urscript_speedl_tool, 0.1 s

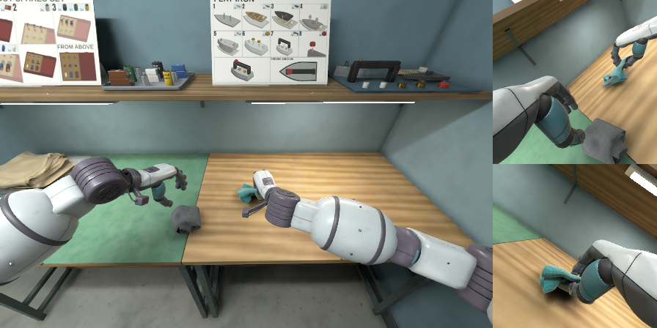R 51 539 531, -6 88 46, -11 -47 88, 9, tips 23 46 152, 30 75 155, 6 75 155. L -249 474 453, 8 98 20, -37 22 -90, 50, tips 21 -23 153, 29 -93 155, 6 -93 155. Base. Head 0 37. Camera 1402, 0 60 80, 100 0 0

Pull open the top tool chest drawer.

speedl(in_tool([-0.019, -0.010, -0.109, -0.04, 0.00, -0.01]), a=5) # right
rq_move(255) # right
set_thumb([0.000, 0.000, 0.000]) # right
set_index([0.000, 0.000, 0.000]) # right
set_middle([0.000, 0.000, 0.000]) # right
speedl(in_tool([0.005, 0.001, -0.056, 0.04, 0.00, 0.03]), a=5) # left
rq_move(149) # left
set_thumb([0.000, 0.000, 0.000]) # left
set_index([0.000, 0.000, 0.000]) # left
set_middle([0.000, 0.000, 0.000]) # left
set_base([0.000, 0.000, 0.00])
set_head([0.00, 0.00])
